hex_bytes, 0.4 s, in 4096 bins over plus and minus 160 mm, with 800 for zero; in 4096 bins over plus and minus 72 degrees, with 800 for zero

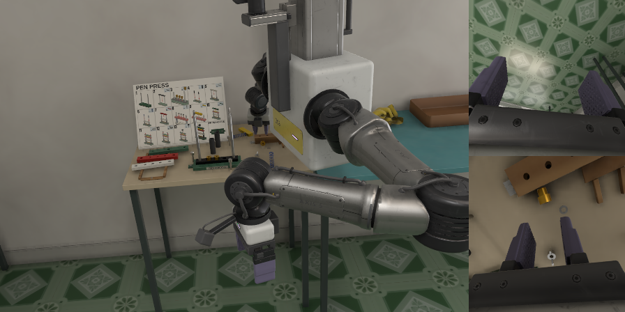R 54 776 1786, 7 95 30, 98 0 -21, 35. L -5 579 701, 0 100 0, -30 0 95, 94. Base. Camera 1628, -4 45 89, 100 8 0

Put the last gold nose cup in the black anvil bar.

87080C8F082D6BB716A0A800800800800800800000800800800
